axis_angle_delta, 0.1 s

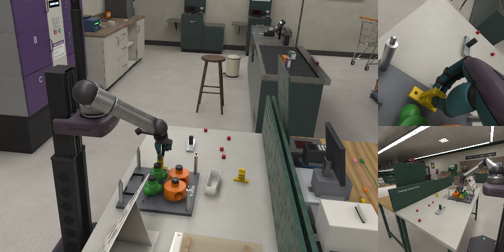R 409 -63 109, 0 0 -100, -1 100 0, 8, tips 15 33 124, 23 56 125, 6 55 125, -10 43 56, -22 42 51. Base. Camera 724 -1582 964, -11 91 -40, 99 13 4

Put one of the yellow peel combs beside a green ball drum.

position: 0.0 0.0 -0.2; rotation: -0.87 0.44 0.24 0.2; gripper: 0.0; thumb: 0.0 2.1 -0.7; index: -0.1 -0.9 -0.3; middle: -0.1 -1.2 -0.6; ring: 0.0 0.0 0.0; little: 0.1 -0.1 0.1
base: 0.0 0.0 0.0
